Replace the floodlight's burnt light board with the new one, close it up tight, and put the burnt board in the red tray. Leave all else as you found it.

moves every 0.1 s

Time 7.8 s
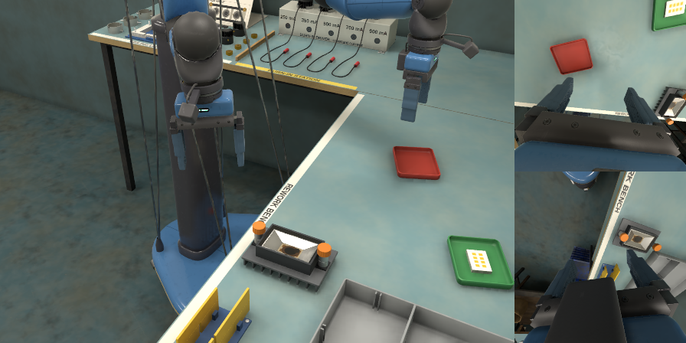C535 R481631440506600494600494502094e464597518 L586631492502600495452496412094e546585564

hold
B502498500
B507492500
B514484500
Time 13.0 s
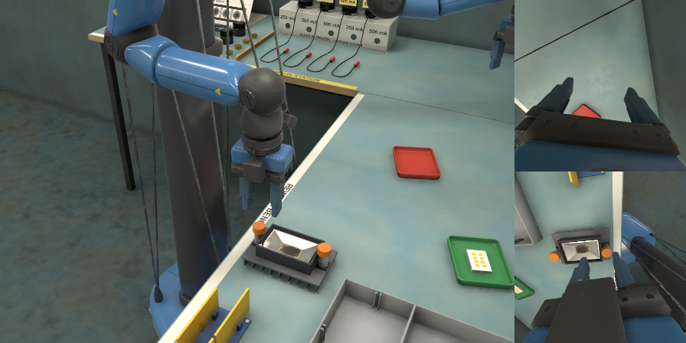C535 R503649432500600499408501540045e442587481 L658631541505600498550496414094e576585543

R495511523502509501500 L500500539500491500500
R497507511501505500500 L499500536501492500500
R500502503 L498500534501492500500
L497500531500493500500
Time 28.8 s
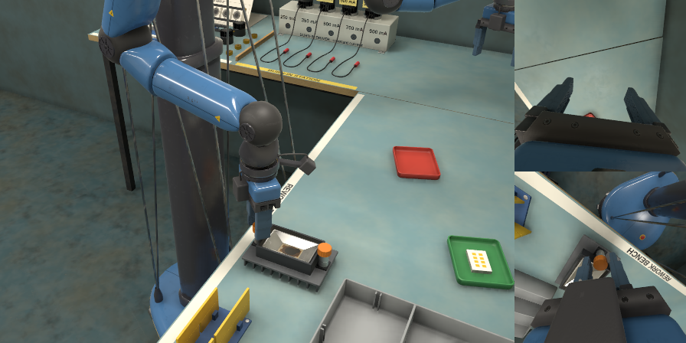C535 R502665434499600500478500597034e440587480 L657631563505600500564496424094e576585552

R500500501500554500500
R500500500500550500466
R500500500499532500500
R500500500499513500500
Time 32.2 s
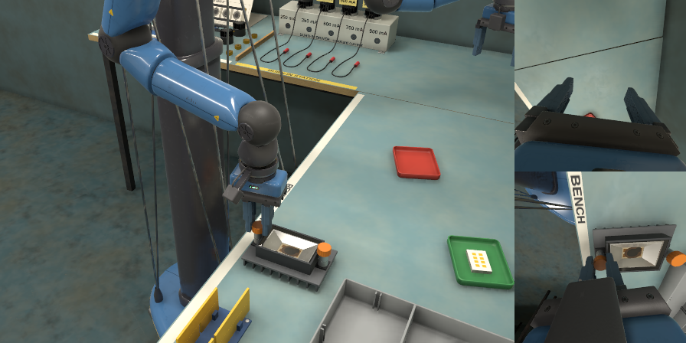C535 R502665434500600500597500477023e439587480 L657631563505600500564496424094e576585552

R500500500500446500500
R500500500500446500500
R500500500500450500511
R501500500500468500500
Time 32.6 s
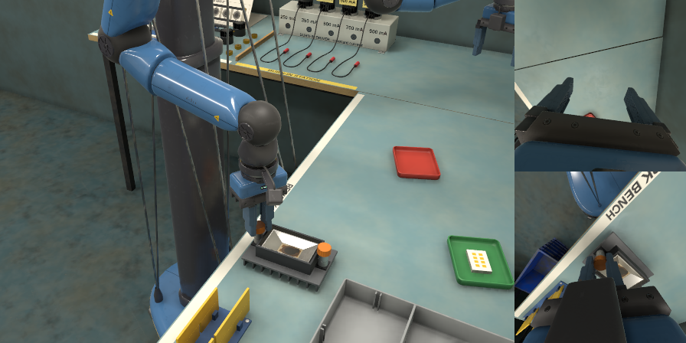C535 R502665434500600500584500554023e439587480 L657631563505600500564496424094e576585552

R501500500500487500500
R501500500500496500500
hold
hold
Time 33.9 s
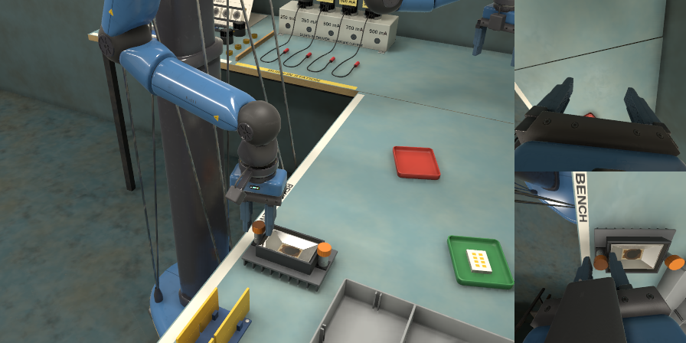C535 R502665434500600500593500463034e439587480 L657631563505600500564496424094e576585552

R499500500500553501500
R500500500500553501500
R500500500500554500500
R500500500500554500500
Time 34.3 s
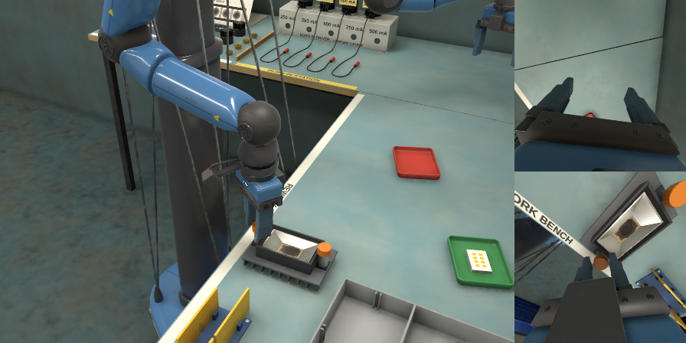C535 R502665434500600500537500407034e439587480 L657631563505600500564496424094e576585552

R500499500500553500500
R500499500500553500500
R500500500500554500500
R500500500500554500500
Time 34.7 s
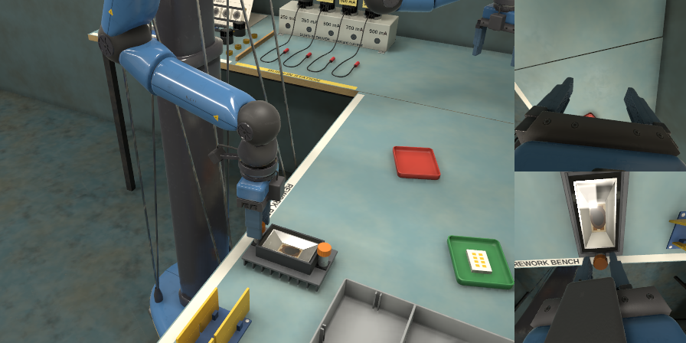C535 R502665434500600500466500406034e439587480 L657631563505600500564496424094e576585552

R500500500500554500500
R500500500500554500500
R500500500500554500500
R500500500500553500500
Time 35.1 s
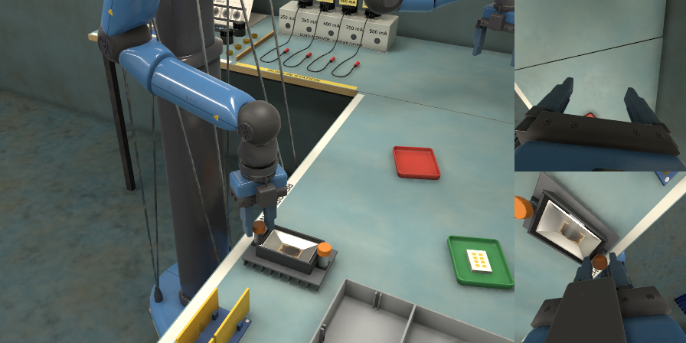C535 R502665434500600500404500471034e439587480 L657631563505600500564496424094e576585552

R500500500500553500500
R500500500500554500500
R500499500500554500500
R500499500500554500500
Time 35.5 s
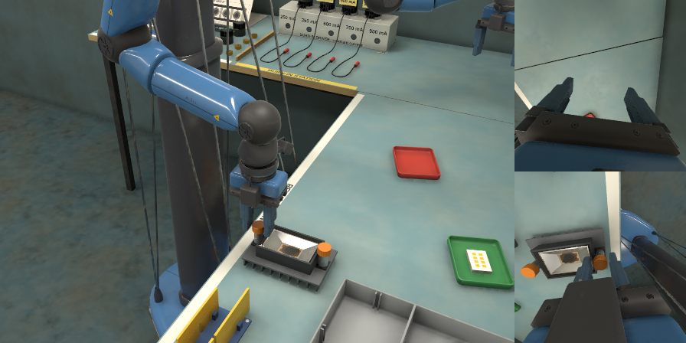C535 R502665434500600500414500550034e439587480 L657631563505600500564496424094e576585552

R500500500500553500500
R500500500500553500500
R500500500500554500500
R500500500500554500500
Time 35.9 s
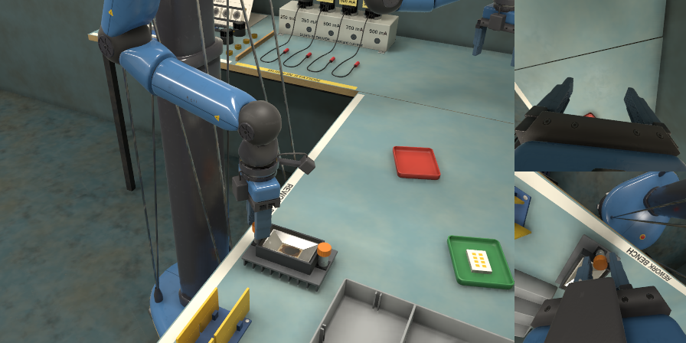C535 R502665434500600500478500598034e439587480 L657631563505600500564496424094e576585552

R499500500500554500500
R499500500500550500466
R500500500500532500500
R500499500500513500500
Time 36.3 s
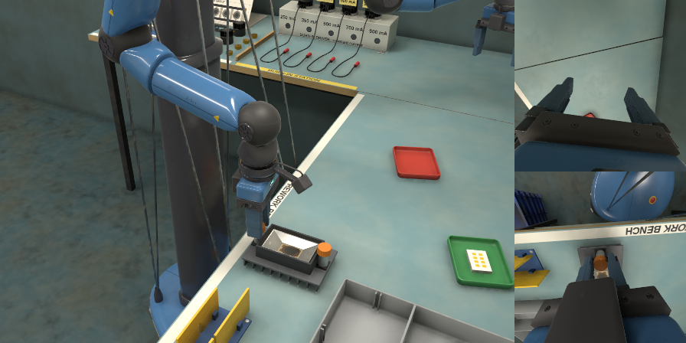C535 R502665434500600500537500593024e439587480 L657631563505600500564496424094e576585552

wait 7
R500498500
hold
hold
R500499500499478500500
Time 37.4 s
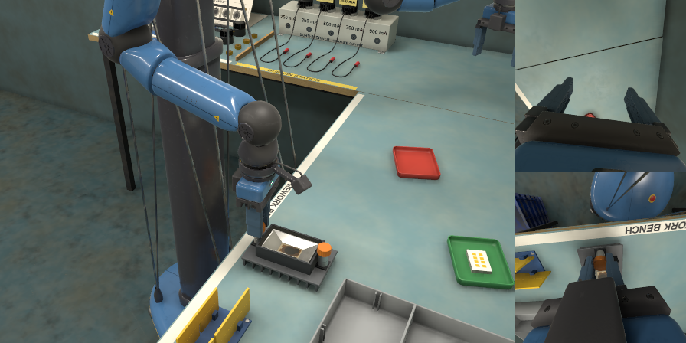C535 R502665434500600500538500593023e439587480 L657631563505600500564496424094e576585552

R500499500500455500500
R500499500500447500500
R500499500500446500500
R500498500500446500500
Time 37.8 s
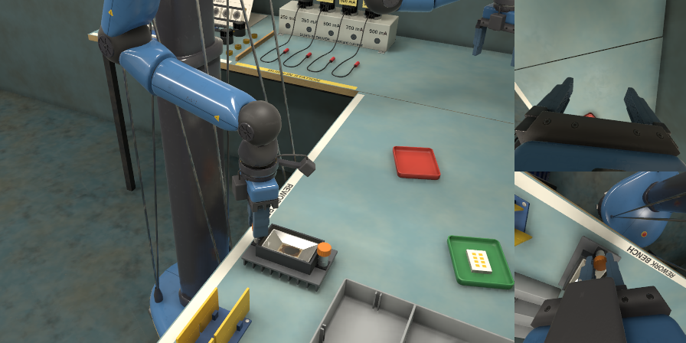C535 R502665434500600500465500593023e439587480 L657631563505600500564496424094e576585552

R500498500500447500500
R500499500500447499500
R500499500500446499500
R500498500500446499500
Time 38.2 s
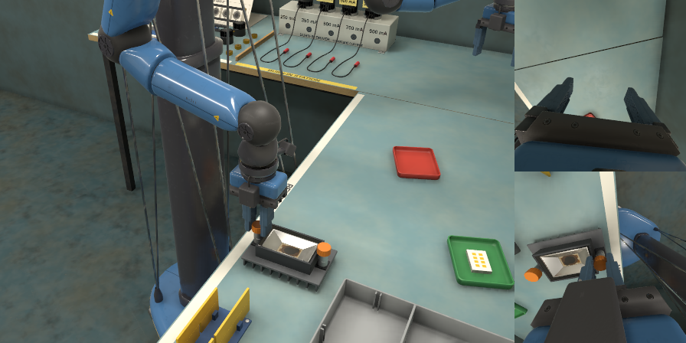C535 R502665434500600500407500538023e439587480 L657631563505600500564496424094e576585552

R500498500500446500500
R500498500500446500500
R500499500500447499500
R500499500500447499500
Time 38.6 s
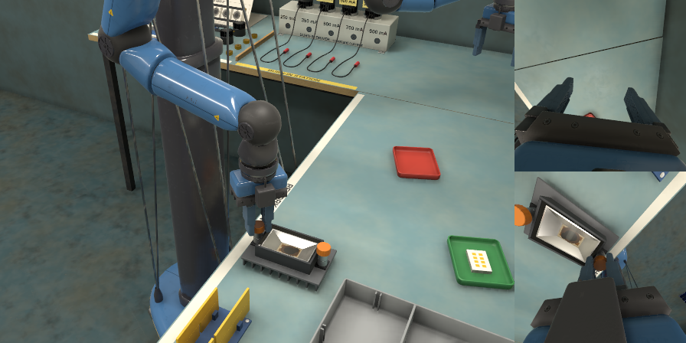C535 R501665434500600500409500458023e439587480 L657631563505600500564496424094e576585552

R500498501500446500500
R500498501501446500500
R500499500501446500500
R500499500500446500500
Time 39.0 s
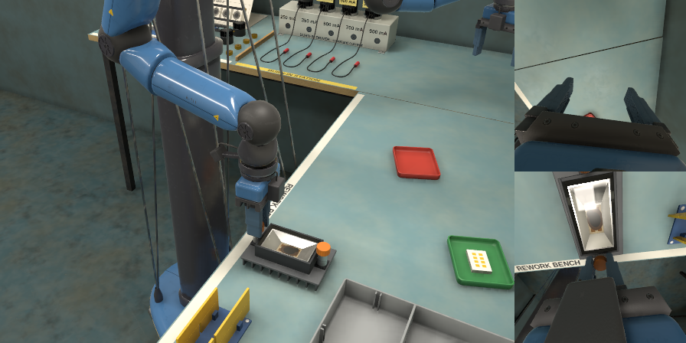C535 R501665434500600500470500405023e439587480 L657631563505600500564496424094e576585552

R500499500500446500500
R500499500501447500500
R500499500500447500500
R500499500500446500500
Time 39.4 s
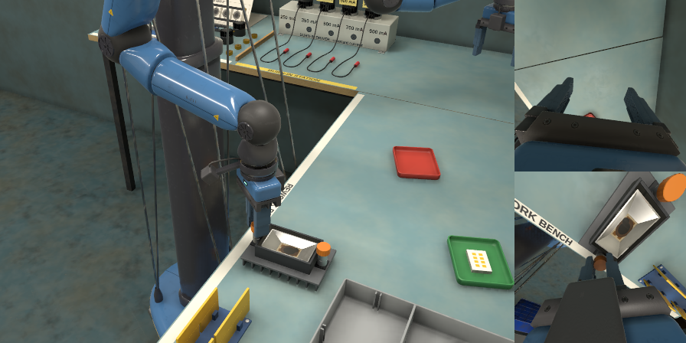C535 R501665434500600500549500413023e439587480 L657631563505600500564496424094e576585552

R500499500500446500500
R501499500500446500500
R501499500500446500500
R500499500500447500500
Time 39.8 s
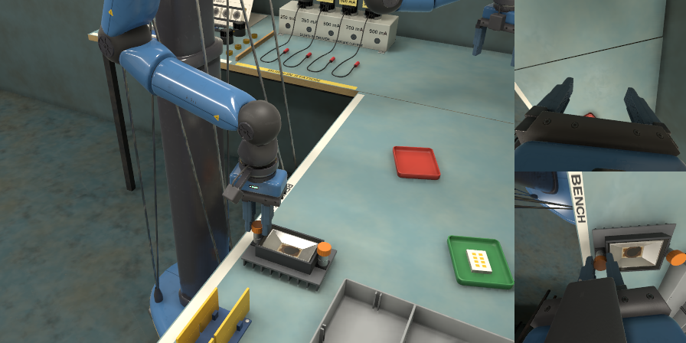C535 R502665434500600500597500477023e439587480 L657631563505600500564496424094e576585552

R500499500500447500500
R500499500500446500500
R500499500500450500511
R500499500500468500500
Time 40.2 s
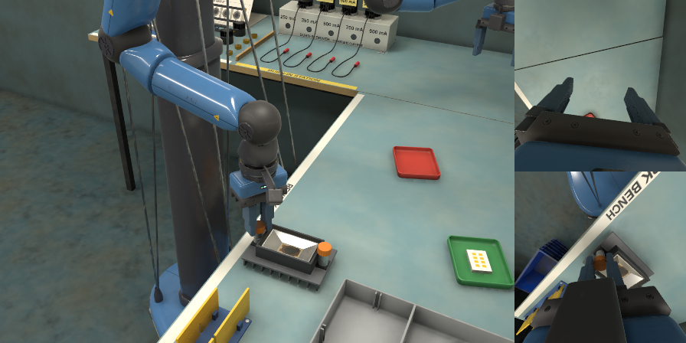C535 R502665434500600500584500554023e439587480 L657631563505600500564496424094e576585552

R500499500500486500500
hold
hold
hold
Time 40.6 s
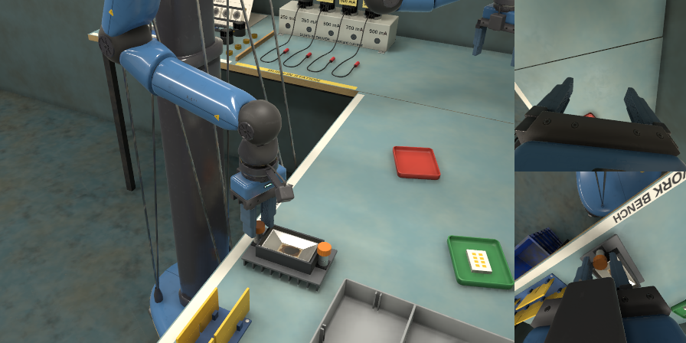C535 R502665434500600500577500564034e439587480 L657631563505600500565496424094e576585552

hold
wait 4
R500501500
hold
hold
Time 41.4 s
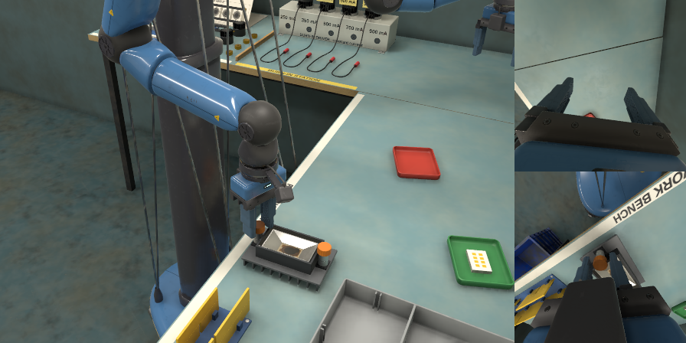C535 R502665434500600500577500564034e439587480 L657631563505600500564496424094e576585552

hold
R499499500500523500500
R499499500500546500500
R500500500500553500500
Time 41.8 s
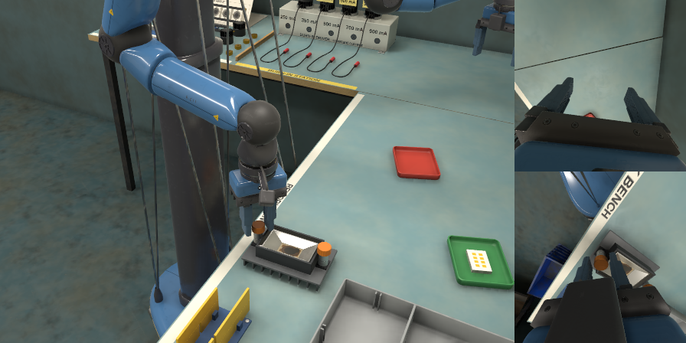C535 R501665434500600500597500524034e439587480 L657631563505600500564496424094e576585552

R500500499499553500500
R500500499500553500500
R500500500500554500500
R500500500500554501500
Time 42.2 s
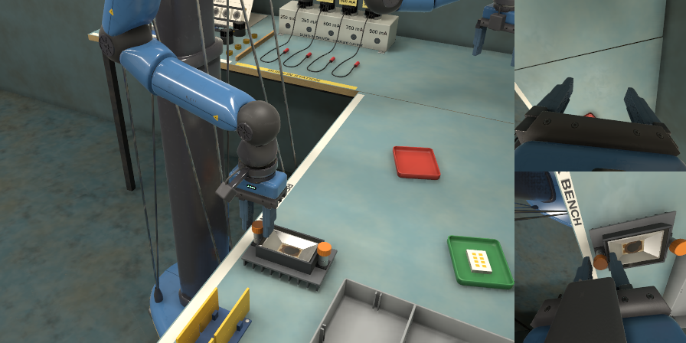C535 R501665434500600500584500446034e440587481 L657631563505600500564496424094e576585552

R500500500500554500500
R500499500500554500500
R499499501500553500500
R500500500500553500500
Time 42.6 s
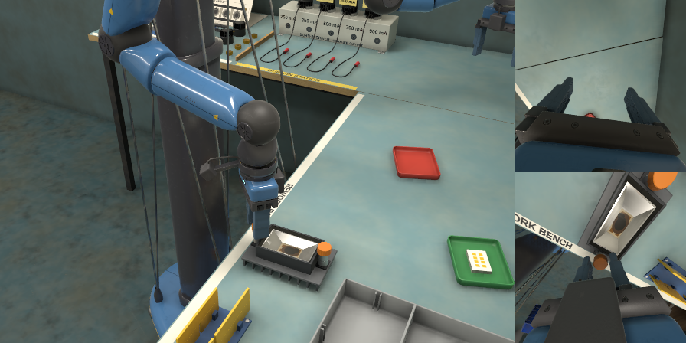C535 R501665434500600500517500402034e439587481 L657631563505600500564496424094e576585552

R500500500500554500500
R500500500500554500500
R500500500500553500500
R500500500500554500500
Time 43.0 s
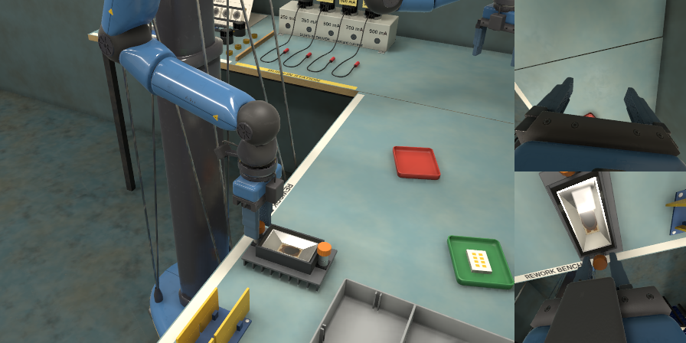C535 R501665434500600500439500421034e439587481 L657631563505600500564496424094e576585552

R500499500500554500500
R500499500500553500500
R500500500500553500500
R500500500500554500500
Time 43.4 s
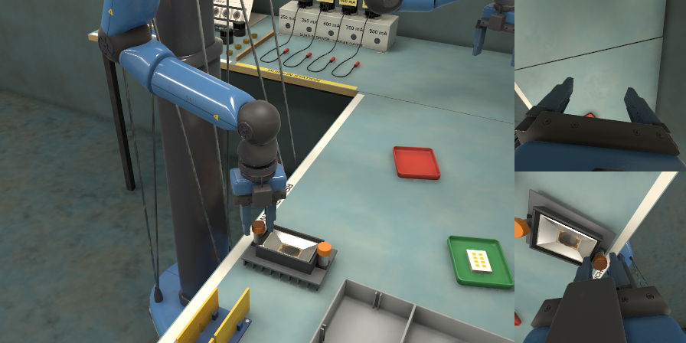C535 R501665434500600500400500491034e439587480 L657631563505600500564496424094e576585552

R500500500500554500500
R500500500500553500500
R500500500500553500500
R500500500500554500500
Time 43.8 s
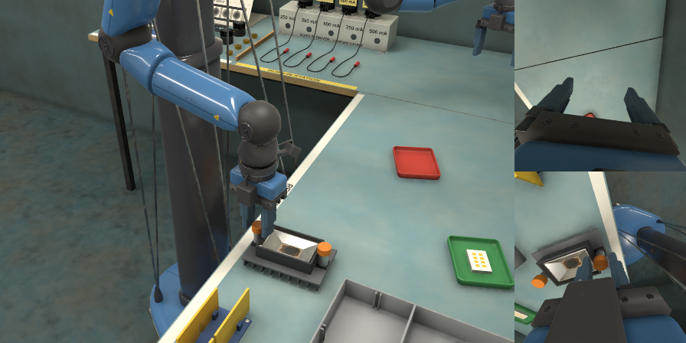C535 R501665434500600500425500567034e439587480 L657631563505600500564496424094e576585552

R500500500500554500500
R500499500500553500500
R500499500500554500500
R500500500500554500500
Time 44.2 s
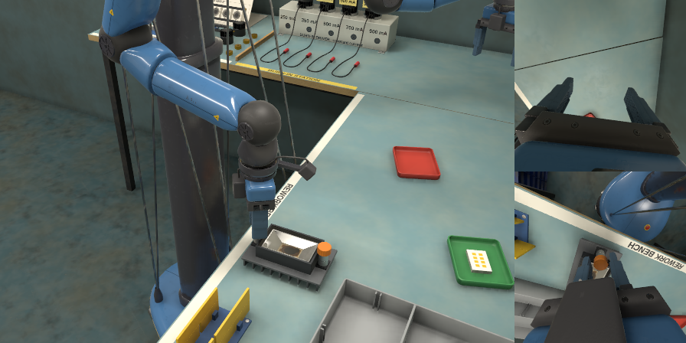C535 R501665434500600500499500600034e440587480 L657631563505600500564496424094e576585552

R499500500499550500466
R500500500499532500500
R500500500500513500500
hold
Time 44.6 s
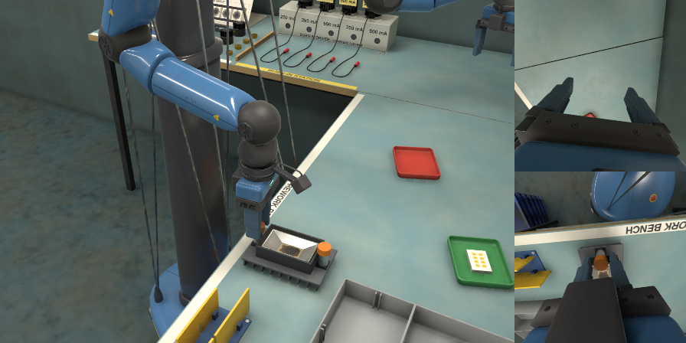C535 R501665434500600500538500592027e439587480 L657631563505600500564496424094e576585552

hold
R500500500500500500500
hold
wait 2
R500500500500478500500
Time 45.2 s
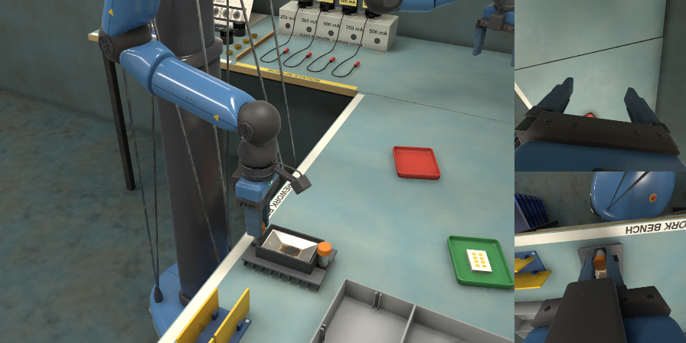C535 R501665434500600500538500592023e439587480 L657631563505600500564496424094e576585552

R500500500500456500500
R500500500500449500500
R500500500500448500500
R500500500500448500500
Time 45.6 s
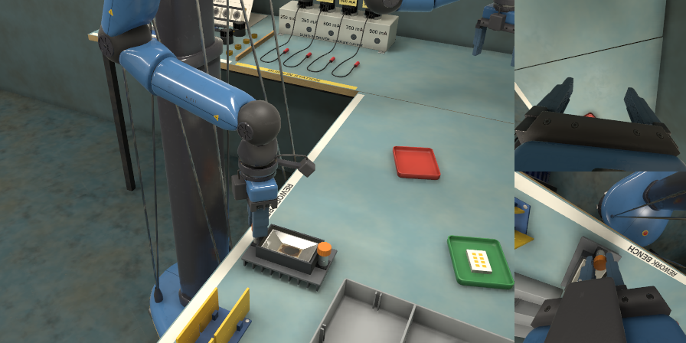C535 R501665434500600500467500594023e439587480 L657631563505600500564496424094e576585552

R500500501500449500500
R500500501500449500500
R500500500500448500500
R500500500501448500500
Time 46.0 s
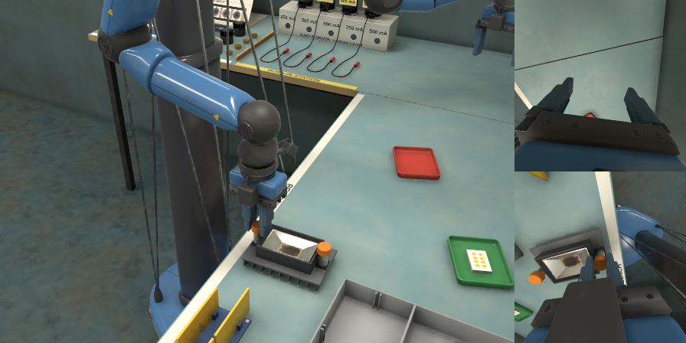C535 R501665434500600500410500543023e439587480 L657631563505600500564496424094e576585552

R500500500500449500500
R500500500500448500500
R499500500501448500500
R499500500500449500500
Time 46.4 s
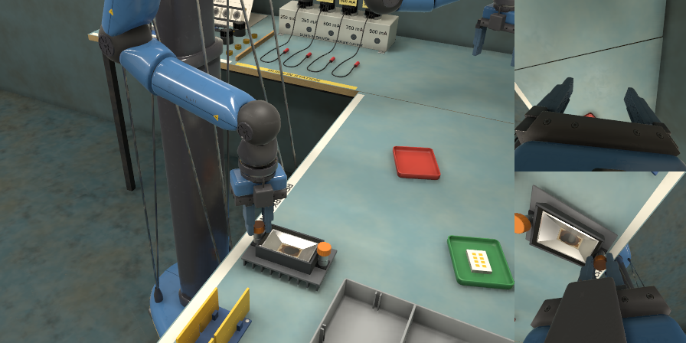C535 R501665434500600500406500466023e439587481 L657631563505600500565496424094e576585552

R500500501500448500500
R500500501500448500500
R500500500500449500500
R500500500500449500500
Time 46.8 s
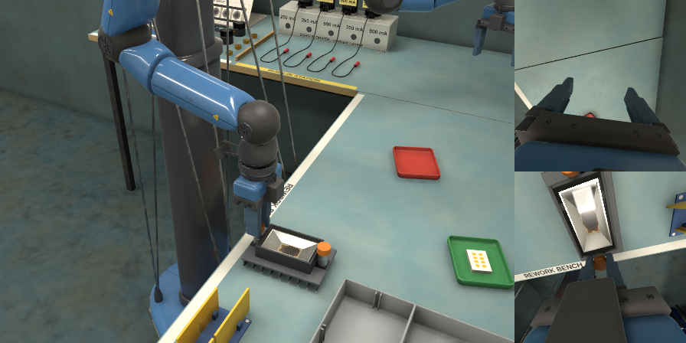C535 R502665434500600500458500409023e439587480 L657631563505600500564496424094e576585552

R499500500500448500500
R499500500500448500500
R500500500500448500500
R500500500500449500500
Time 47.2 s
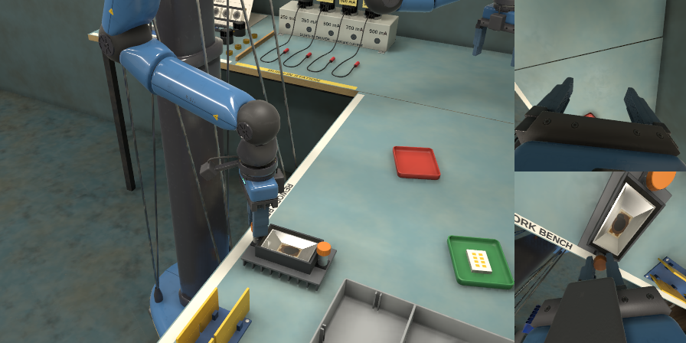C535 R501665434500600500535500407023e439587481 L657631563505600500564496424094e576585552

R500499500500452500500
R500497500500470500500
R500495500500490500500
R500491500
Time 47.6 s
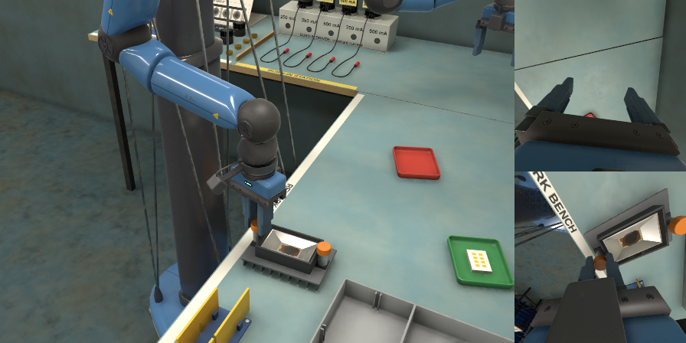C535 R501664434500600500574500432023e439587481 L657631563505600500564496424094e576585552

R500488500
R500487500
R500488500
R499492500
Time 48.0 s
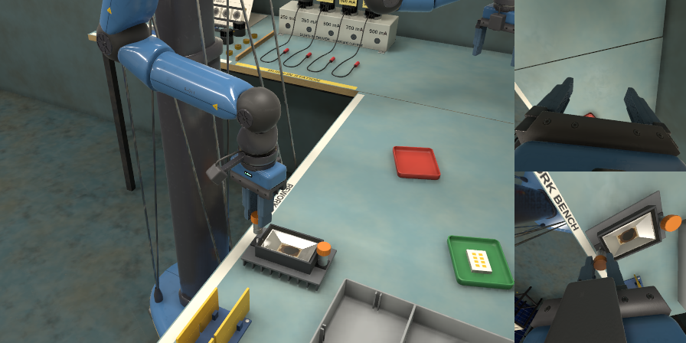C535 R501658434500600500574500432024e438586481 L657631563505600500564496424094e576585552

hold
R500500500
hold
hold
hold
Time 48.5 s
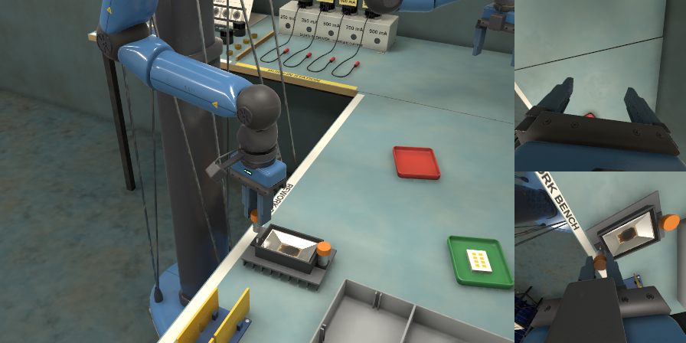C535 R501658434500600500573500432023e438586481 L657631563505600500564496424094e576585552

R505496488500505500500
R510493478500513500500
R508495484500530500500
R503499495500546501500
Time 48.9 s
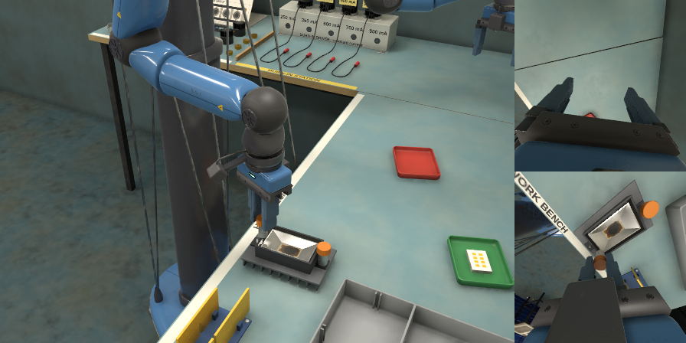C535 R504656428500600500555500416023e444589480 L657631563505600500565496424094e576585552

R500500500500553500500
R500500497500551500500
R507500482500537500500
R516500465500522500500
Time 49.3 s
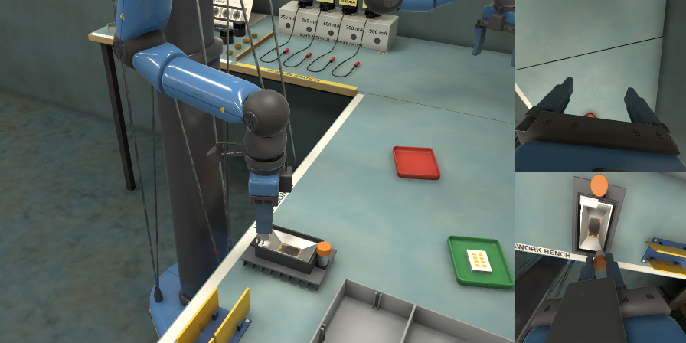C535 R505656425500600500487500401023e448590479 L656631563505600499564496424094e576585552

R520500457500515500500
R520501455500514501500
R519504456500514501500
R518508460499514500500
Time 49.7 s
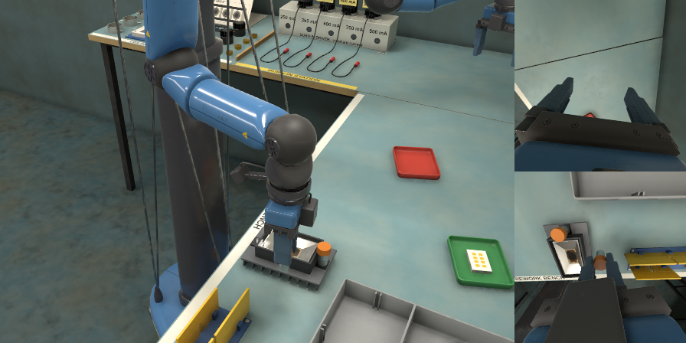C535 R513657408500600501467501405023e464596467 L657631563505600500564496424094e576586552

R513518470499514500500
R507526482499514500500
R503527492499511499500
R501523498500507499500
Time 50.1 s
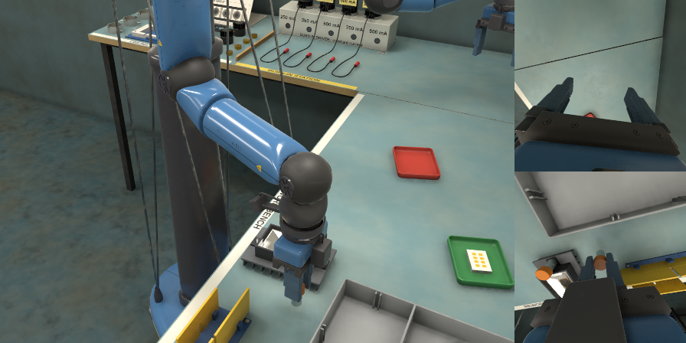C535 R518667396500600500447500415023e470597459 L657631563505600500564496424094e576585552

R501515500500503500500
R500508501499501500522
hold
R499501501500500500500
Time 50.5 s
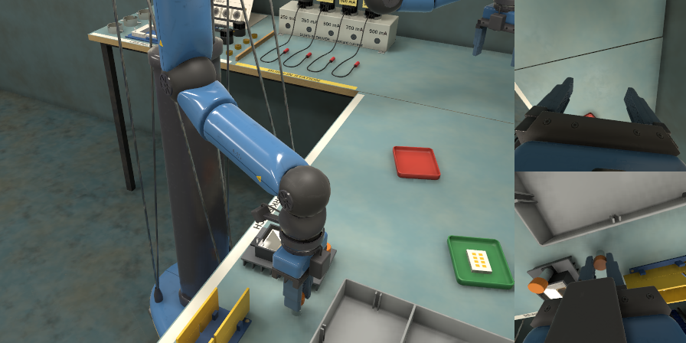C535 R518672396500600500444500417023e471597458 L657631563505600500564496424094e576585552

R500500500
hold
hold
hold
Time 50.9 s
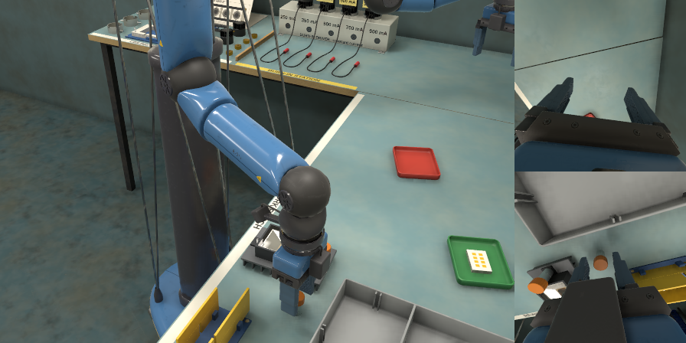C535 R518672396500600500444500417045e471597458 L657631563505600500564496424094e576585552

hold
R500491500
R500482501
R504479509500502500500
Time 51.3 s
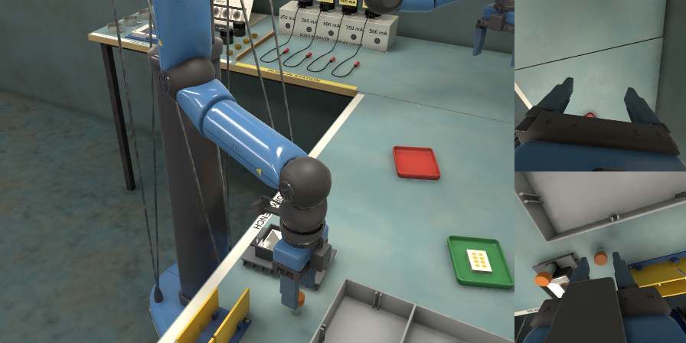C535 R519667397500600500444500417045e470597459 L657631563505600500564496424094e576585552

R510480518500504500500
R516482529500505500500
R520483536501506500500
R520485536501506500500
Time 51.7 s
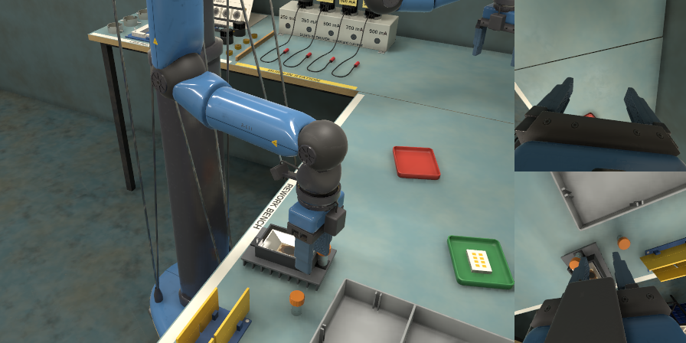C535 R526659410500600500437500422045e466596462 L657631563505600500565496424094e576585552

R517489532500510500500
R510494519500527500500
R503498506501545500500
R501500500501553499500
